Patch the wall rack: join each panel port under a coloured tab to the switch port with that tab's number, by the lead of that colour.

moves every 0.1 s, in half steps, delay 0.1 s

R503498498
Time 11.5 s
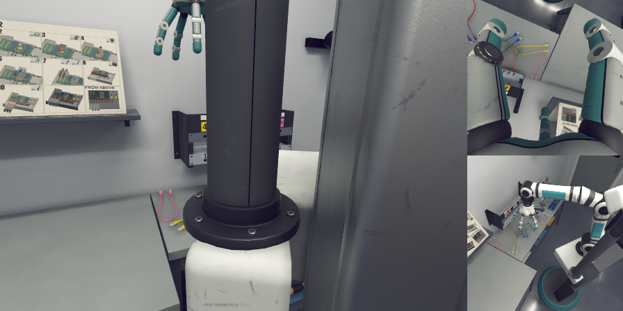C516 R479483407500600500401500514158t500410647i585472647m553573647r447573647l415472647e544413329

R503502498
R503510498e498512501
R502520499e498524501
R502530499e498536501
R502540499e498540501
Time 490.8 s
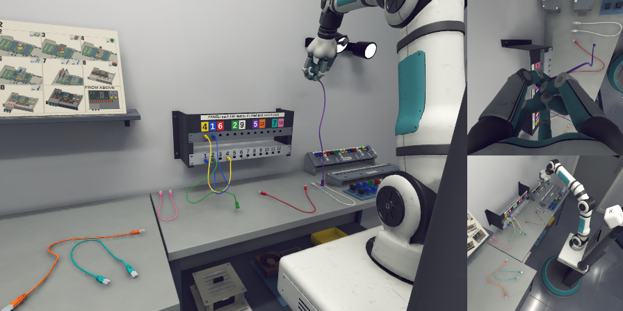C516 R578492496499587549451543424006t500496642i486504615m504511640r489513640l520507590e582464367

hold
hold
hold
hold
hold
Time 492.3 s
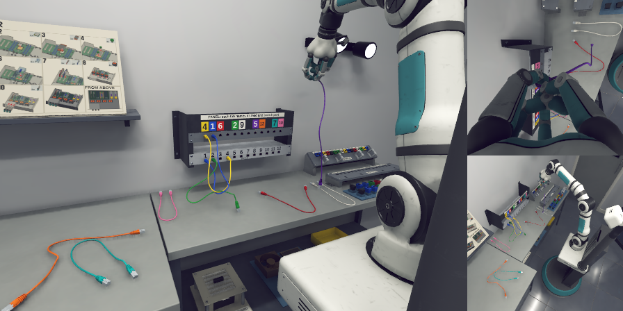C516 R578492496499587549451543424006t500496642i486504615m504511640r489513640l520507590e582464367

hold
R497498492499506503500
R491498487497510507500
R485498481497516509500
R480496477496522512500
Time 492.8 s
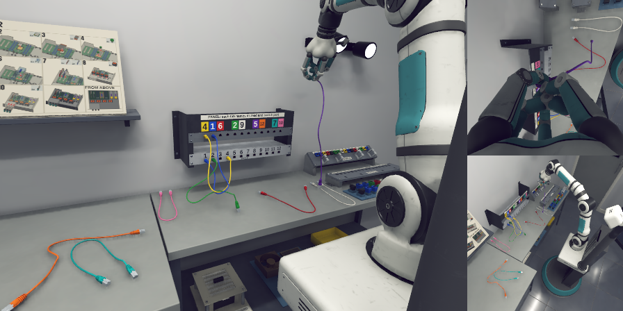C516 R577493494498588548446540426006t500497641i486504615m504512640r489513641l520507590e582464366

R474496469494526516500
R468498464492532520500
R463498460491538523500
R457498454491542526500
R451498446490548528500
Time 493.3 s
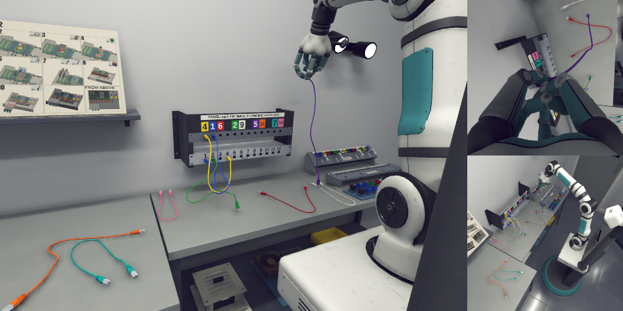C516 R569492487497590544424527441006t500496642i486504615m504511640r489513640l520507590e581463361

R448498441491552530500
R447498439492554532500
R445500441492554532500
R449504445491552530500
R452510450490550528500
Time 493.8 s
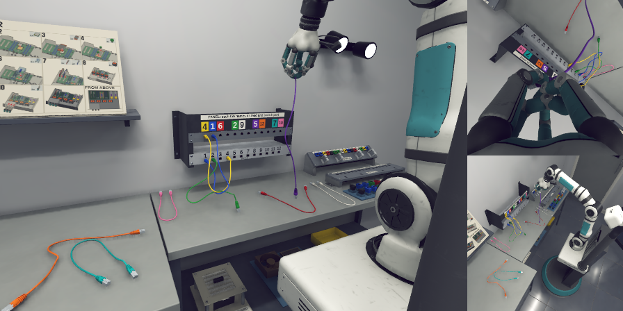C516 R553493470492591540401496487006t500496642i486504615m504511640r489513640l520507590e581461351

R460520459491546526500
R466528468493540522500
R475536478495534518500
R482544488493528514500
R491552501493522512500
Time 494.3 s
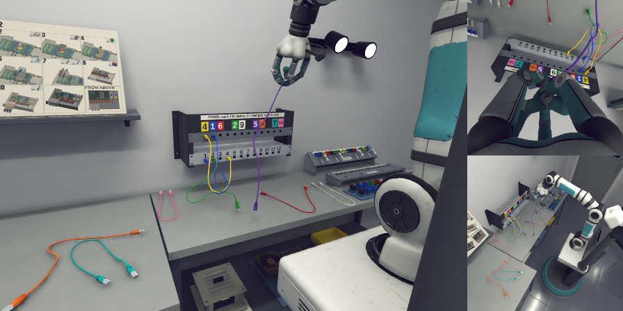C516 R544500461488592538406477525006t500497641i486504615m504512640r489513641l520507590e583460343

R499560513493518507500
R508564519492512503500
R511562524493506500500
R512556525496504498500
R514550524496502498500
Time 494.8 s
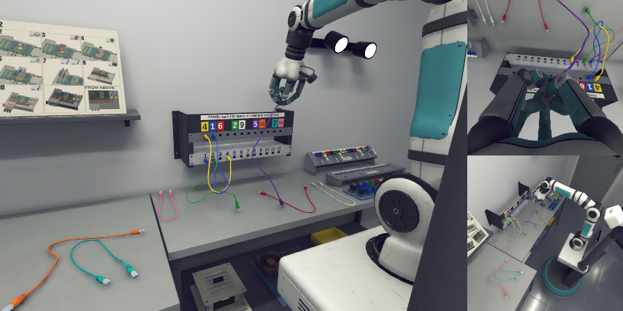C516 R544517466489594533411476538006t500496642i486504615m504511640r489513640l520507590e582461347

R515542522
R513536520499500498500
R511526517498500497500
R510518510
hold
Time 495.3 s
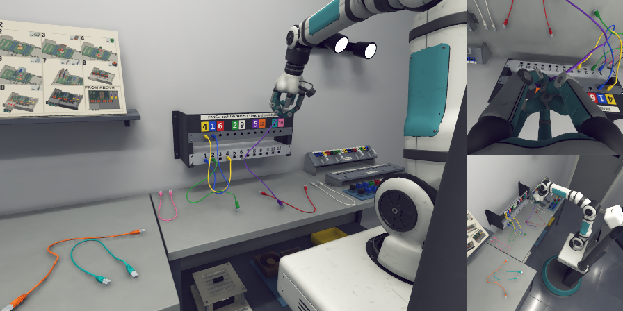C516 R546526471491595531411479539006t500496642i486504615m504511640r489513640l520507590e580461354

hold
hold
R502498499
hold
R504504502
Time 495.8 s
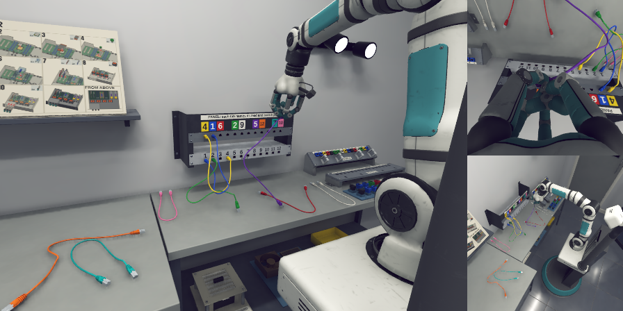C516 R547527472491595531410479539006t500497641i486504615m504511640r489513641l520507590e580461354

R512532518498504501500
R520564537496510501500
R525582548494512499500
R526584550494512499500
R527582547494516502500
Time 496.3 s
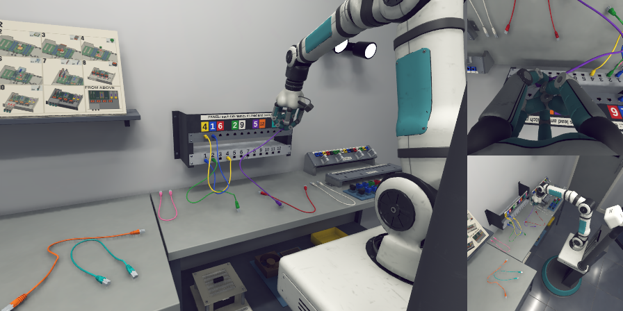C516 R550539478493596529413480545006t500496642i486504615m504511640r489513640l520507590e578463363

R529578543493522500500
R534576535490530500500
R536576529488538501500
R538574525488546501500
R540572524487552502500
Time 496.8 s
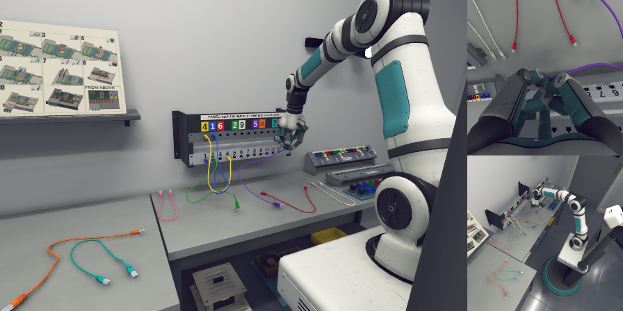C516 R559563490500598520429486569006t500496642i486504615m504511640r489513640l520507590e576469380

R541572521487554499500
R542572520488556496500
R542570515489556495500
R544566509491558497500
R545558496494560499500
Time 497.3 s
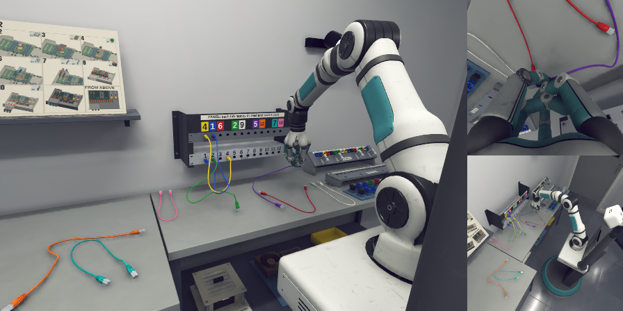C516 R570583495508599506472497596006t500497641i486504615m504512640r489513640l520507590e576480397

R546550483496560501500
R547542473498560501500
R546536469499558503500
R545532467501558502500
R544532465501558502500
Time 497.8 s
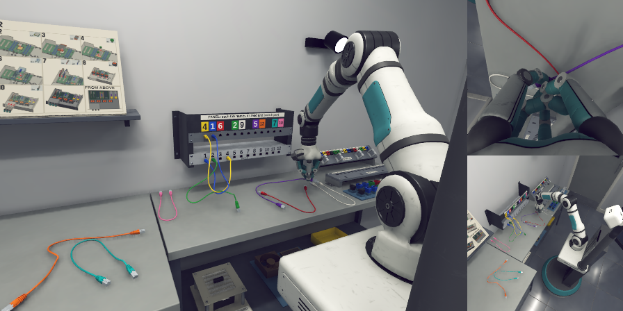C516 R582595490508600498527500596006t500496642i486504615m504511640r489513640l520507590e580484402

R543534464501556502500
R541532465501552502500
R533532473501542502500
R524530482500530500500
R514528488500516500500
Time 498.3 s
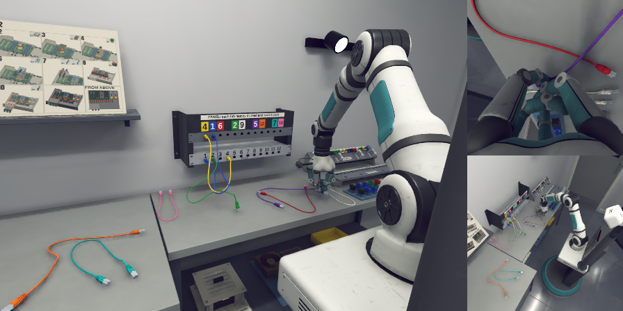C516 R592604482505600496565500576006t500496642i486504615m504511640r489513640l520507590e585483401

R506526494500506500500
R502524496500502500500
R502522499
R502514499
hold
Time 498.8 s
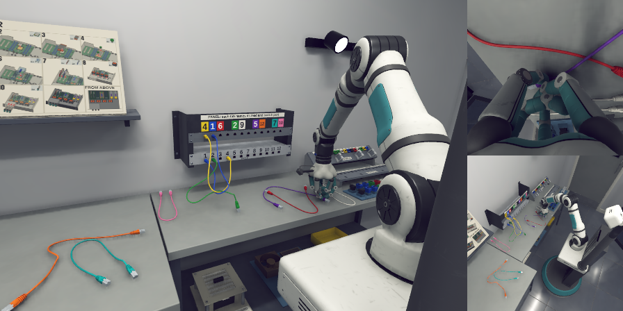C516 R594612481505600495571500571006t500497641i486504615m504511640r489513641l520507590e586486404

hold
R499500498
Rt500489503m505505500r497505501
Rm508506503r497505504
Rt500489503m510507505r499504504
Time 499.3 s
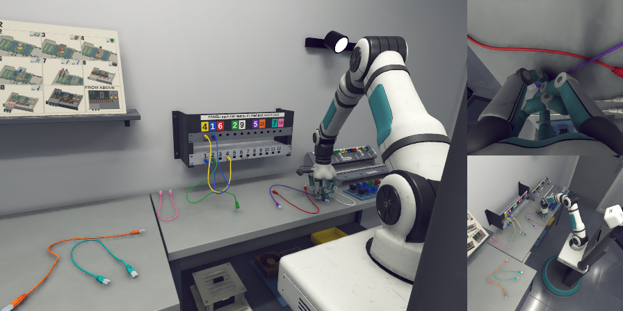C516 R593612481505600495571500571009t500493641i486504615m505512639r489514640l520507590e586486404

Rt500489502m505505505r502500502
Rt500489502m500501502r502498501
Rt500489502m497500502r502497501
Rt500489501m495499501r500498500
Rt500489501m494499501
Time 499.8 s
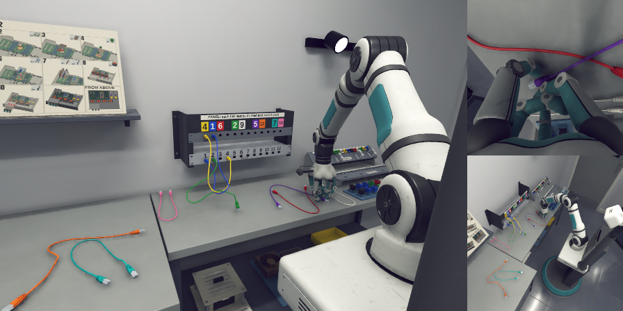C516 R593611481505600496571500571023t500478644i486504615m510516643r489515645l520507590e586486404

Rt500489500m496500501
Rm499502502
Rt500496499m504504501
hold
Rt500499499m507503500
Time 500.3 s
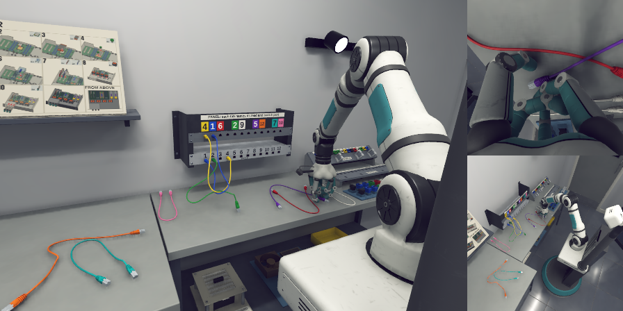C516 R593611481505600495571500571028t500467643i486504615m506515643r489514644l520507590e586486404

Rt500498500m509503500
R501498497m510503501r500501500
Rm509503502r499502500
R502498496t500498500m504503504
R502494496498502501500m496499501r500501500
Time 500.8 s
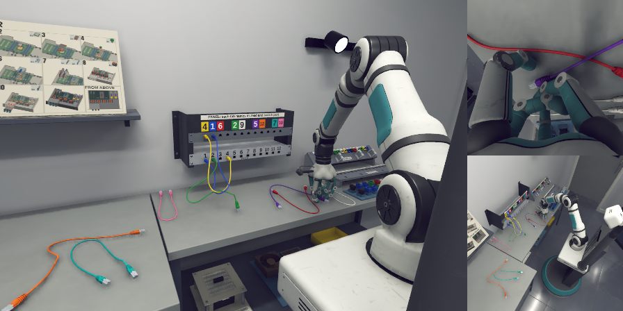C516 R593611481505600495571500571035t500465643i486504615m515517643r489515644l520507590e586486404

R501486497m490499500r500499500
R497476495500502500500m488501500
R492466491501506502500m494497501r501498502
R480464482502512503500m500496501r502498501
R465466473503522505500m504496502r502498501
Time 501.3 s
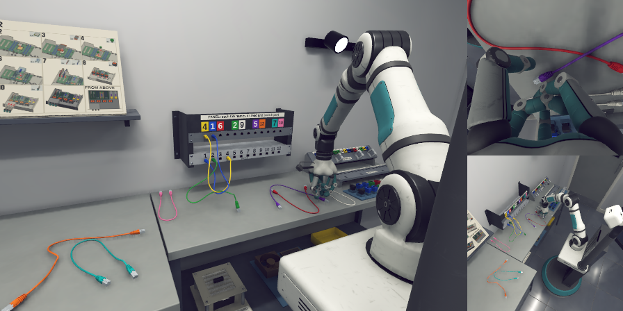C516 R592606480504600495573501568032t500463643i486504615m506516645r489514645l520507590e586483402

R452470465504528507500r501499501
R448470463504532507500r501500502
R450472462504532507500
R448472463504532507500
R451472463504532507500
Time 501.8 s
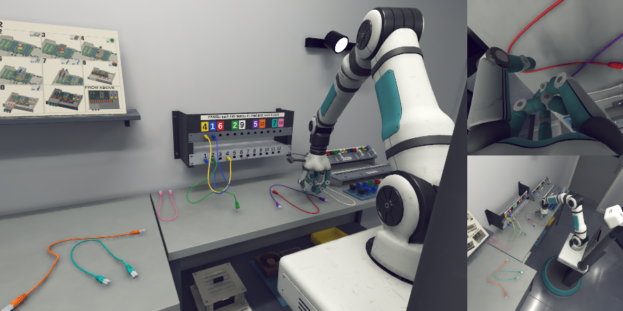C516 R579599471498600499589503546030t500464643i486504615m510513647r490514647l520507590e583475391

R451472463504530507500
R450474462506530506500
R448474463506530506500
R450472462506532506500
R450472462506532506500
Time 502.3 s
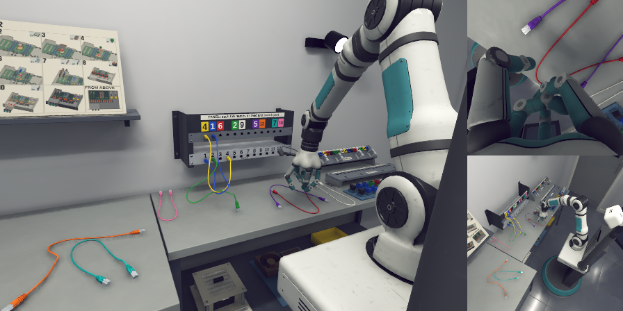C516 R565591461493600506598505519030t500463643i486504615m510513647r491513647l520507590e579468378

R450472462508530504500
R449472464508530504500
R451472463507530503500
R450472462507532503500
R460478469507524503500
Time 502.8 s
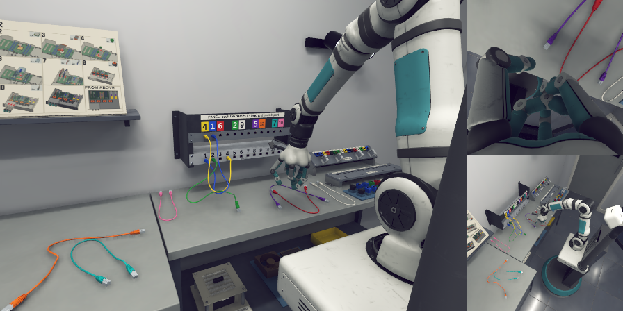C516 R553585452493599514599508493030t500463643i486504615m510513647r491513647l520507590e578463364

R483488485504512502500
hold
R503500501
hold
hold
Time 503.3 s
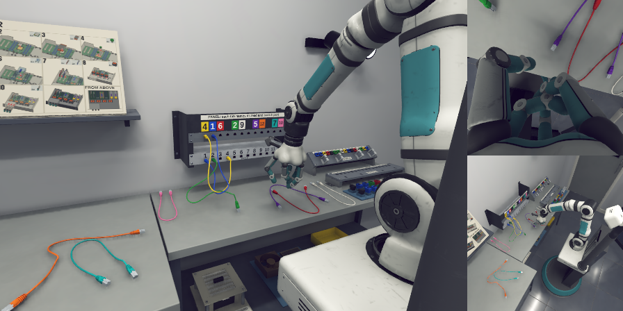C516 R547582449494598518598509482030t500463643i486504615m510513647r491513647l520507590e578462358

hold
R515504519489490498500i536488532m500500484r500500484l467489551
R526508538479480497500t500507498i597469533m496495480r503495480l405468561
R530512547474474498500t500498498i623461508m502503489r497503489l367456532
R529512546473474496500t500500494
R529510543475476495500t500501491i550484476
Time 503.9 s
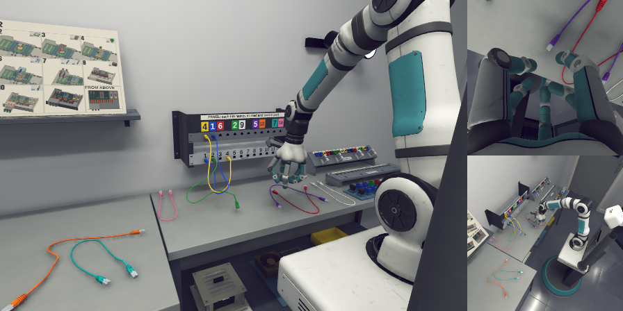C516 R551584454494600507599507491023t500466642i539487653m507511632r493510632l475491648e576465370

R529510543476476492500t500507492
R528510544476474492500t500509496
R525510541477476491500
R517506525487484495500t500507499
Rt500507500
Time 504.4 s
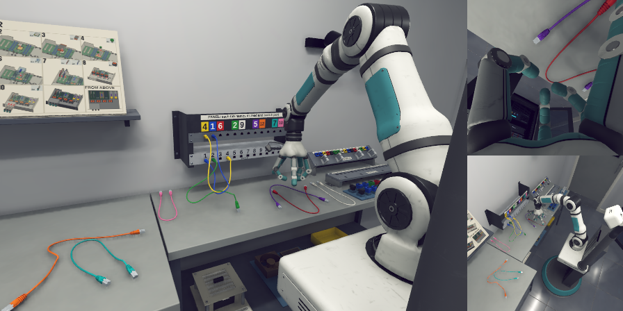C516 R558587466502598481599501516026t500473633i612464630m510515632r489515633l387463629e574475391

Rt500506500
R501498497t500504498i499500501m498497498r503497498l501501501
Rt500502500i501500499m501500500r500501500l500500499
Rr500501500l500500499
Rl499500499
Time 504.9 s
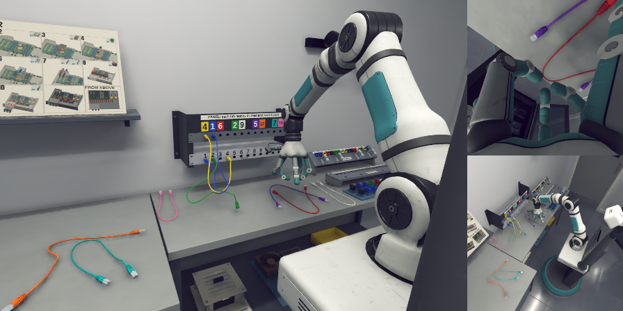C516 R559588467503598479598500519019t500481632i612463630m510514632r490514632l388464630e574477393

hold
Ri504499496l505501504
Ri494502505l517505513
Rl518506513
Rl518506511
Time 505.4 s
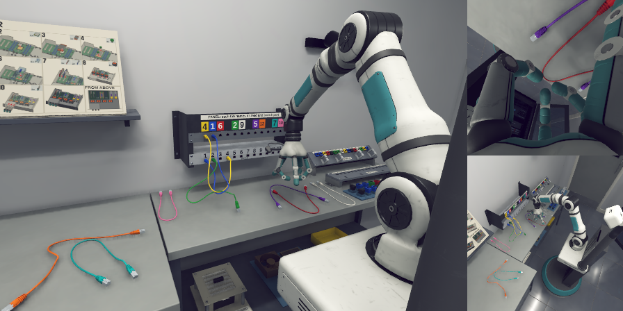C516 R559588467503598479598500518021t500481633i608465633m511515632r489515633l396466636e574477392

Rl519506510
Rl520506508
Rl520507507
Rl520507505
Rl520507504
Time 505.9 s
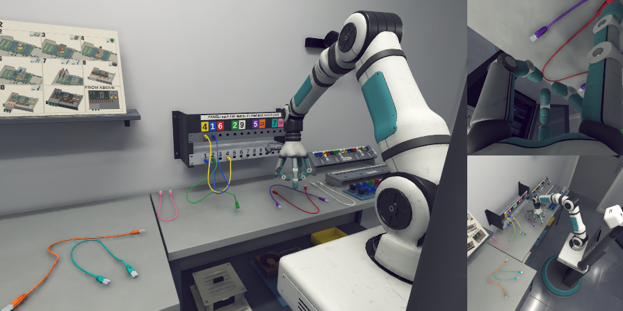C516 R559588467503598479598500518021t500481633i602467639m511515632r489515633l425476650e574477392

Rl521507502
Rl521507501
Rl521506499
Rl520506498
Ri500499500l520506496
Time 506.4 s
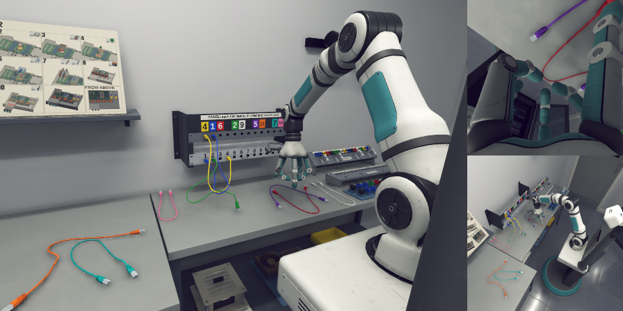C516 R559588467503598479598500518021t500481633i602467639m511515632r489515633l455485652e574477392

Ri499500500l519507495
Ri485505509l519506494
Ri481506510l518506492
Ri481506509l518506491
Ri480507508l517506490
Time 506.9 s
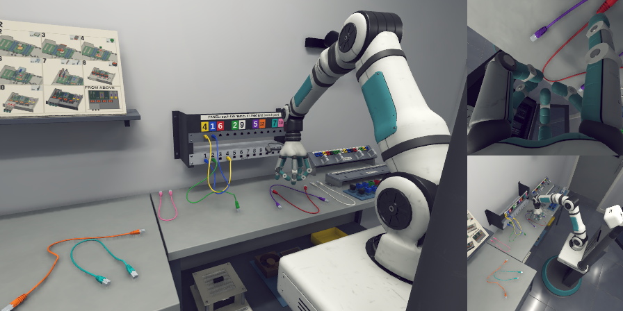C516 R559588467503598479598500518021t500482633i588471647m511515632r489515633l484495644e574477392

Ri480507506l516505489
Ri479507505l515505488
Ri479507503l514504487
Ri479507502l513504486
Ri479507500l512504485
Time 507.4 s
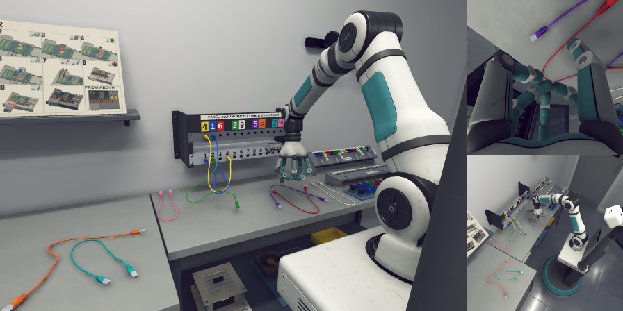C516 R559588467503598479598500518021t500481633i561480655m511515632r489515633l505502629e574477392

Ri479507499l511504485
Ri479507497l509503484
R499504503i480506496l506502487
R496516512i480506494l503501490
R493526519i481506493l501501492
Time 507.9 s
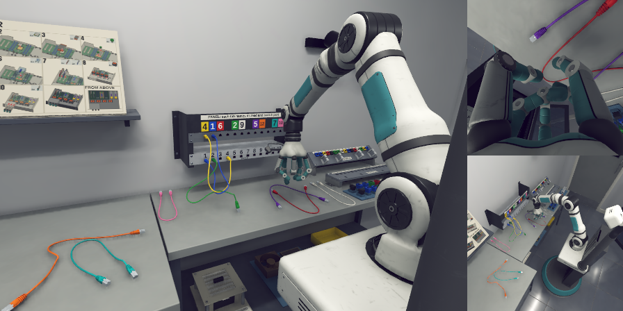C516 R559588468503598479598500518022t500481633i527491652m512515632r489515633l520506605e574477393

R492528520i481506491l500500493
R493522514i482506490l500500493
Ri483506489l499500494
Ri484505488l499500495
Ri485505487
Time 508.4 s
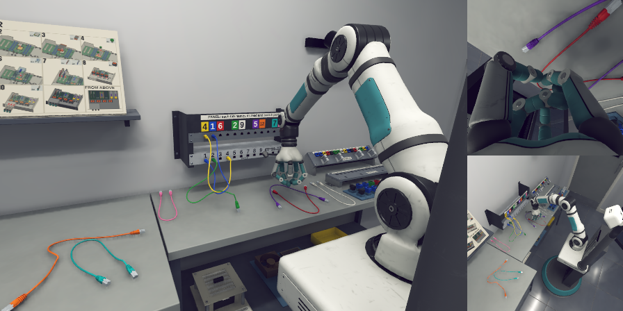C516 R557594472503598479598500518022t500481633i500500639m512515632r489515633l520507595e572481398

R502498499i487504487
Ri490503489
Ri494503490
Ri496502492
Ri497502492
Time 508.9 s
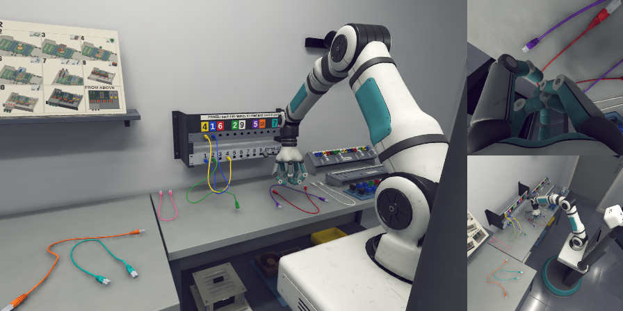C516 R557594472503598479598500518022t500482633i486504624m512515632r489516633l520507592e572481398

Ri497501492
Ri497501492
Ri496501491
Ri496501491
Ri496501491
Ri496501490
R495508496
R480524492
R468536488
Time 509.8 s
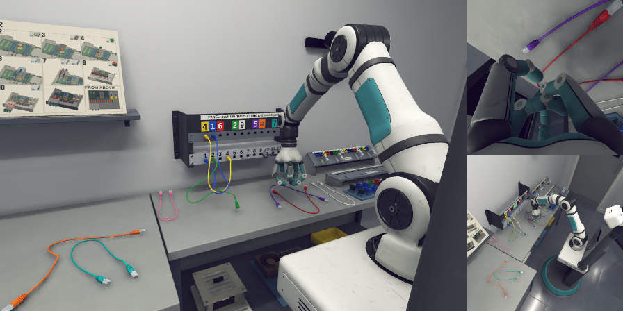C516 R557594472503598479598500518022t500481633i485505615m512515632r489516633l520507589e572481398

R465540488500502500500
R468540488
R473536489
R481532489
R492530488
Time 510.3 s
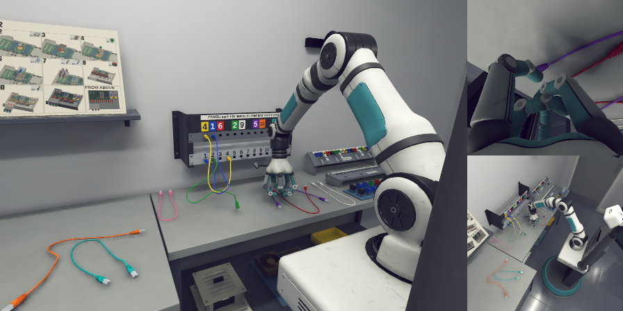C516 R548605469504598479598500518022t500481633i485505614m512515632r489516633l520507589e567485401

R498526489
R502520492
R501516494
R501512497
R502510499
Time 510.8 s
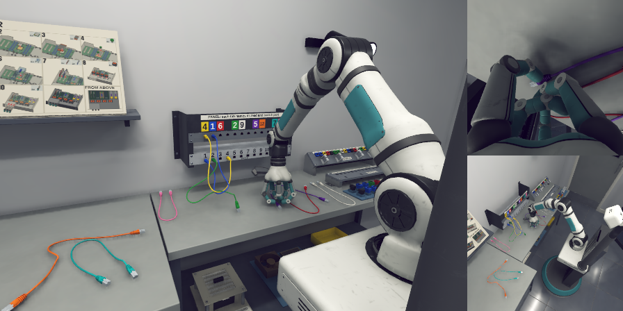C516 R547612467503598479598500518022t500481633i485505614m512515632r489516633l520507589e566487403

R502510499
R502506499
hold
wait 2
Rt500512505m495493501r505493501
Rt500517499
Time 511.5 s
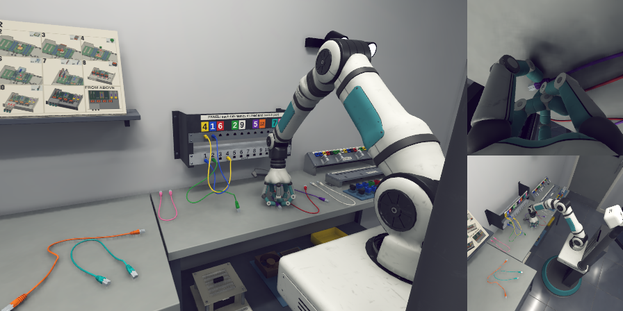C516 R547614467503598479598500518021t500482633i485505614m511515632r489516633l520507589e566488404

Rt500522490m495493501r505493501
Rt500514499m495493500r504492500
R503504498t500520491m494492498r502490499
Rt500524482m494492498r500487498
Rt500525480m493490495r499485495
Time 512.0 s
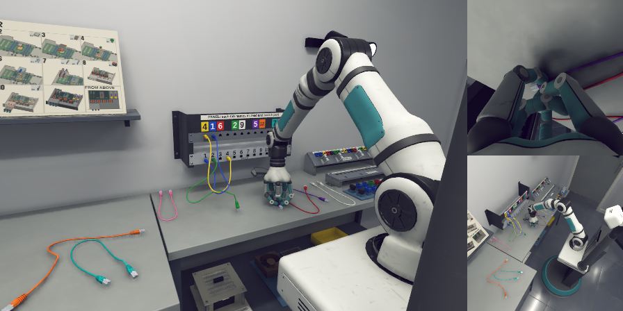C516 R546612467503598480598501518008t500495639i485505614m508511638r493516640l520507589e566487404

Rt500525479
Rr501485494
Rt500524479r501484493
Rt500524479
Rt500524478r501484493
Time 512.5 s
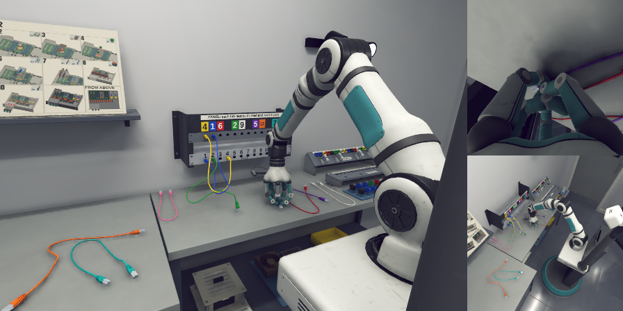C516 R546612467503598480598500518007t500498640i485505614m506512639r492517641l520507589e566487404

hold
R510514493t500517486r501487495
R513512494
R513508494
R512502497499500498500
R509494499r501487494
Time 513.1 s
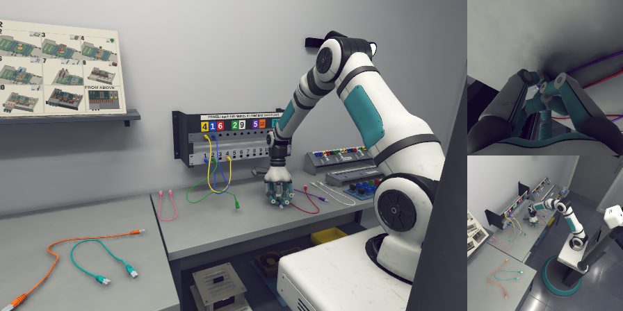C516 R546612467503598480598501518007t500498640i485505614m506513640r491517642l520507589e566487403

R506486501
R502480503
R501478504
hold
hold
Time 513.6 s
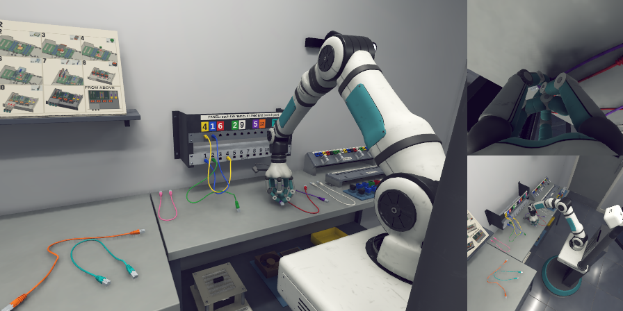C516 R547608468504598479598500518007t500498641i485505614m506513640r491517642l520507589e567486402

R502498499
hold
hold
R501492502503500501500
R501484504506498501500
R497474507511496502500
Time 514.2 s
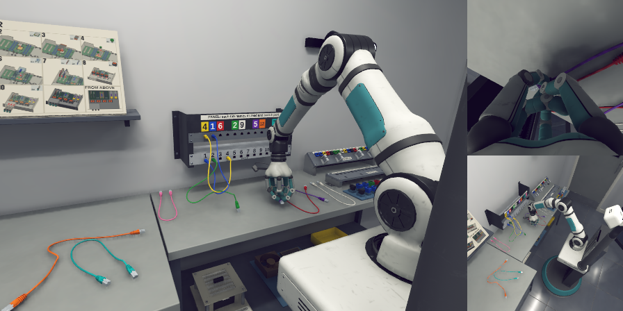C516 R547608468504598480598500518007t500498641i485505614m506513640r491516642l520507589e567486402

R497466509514494503500
R496456512516490502500
R497448514516488502500
R498438518518484502500
R502430518520480501500
